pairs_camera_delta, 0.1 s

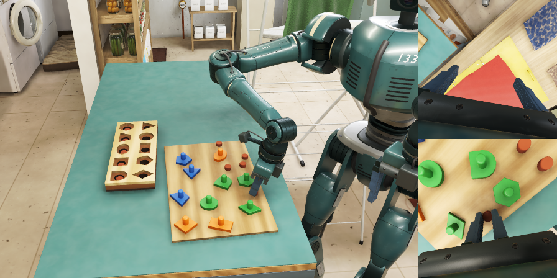R 128 139 1145, -25 77 59, 36 -49 79, 19. L 360 133 757, 0 85 53, 69 39 -61, 110. Base. Camera 755, 0 -85 -53

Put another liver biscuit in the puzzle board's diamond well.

R: position x=+0 y=-8 z=-5 rotation rx=-0.1 ry=+0.0 rz=+0.0 grip=-1 | base forward=+0 left=+0 turn_left=+0.0
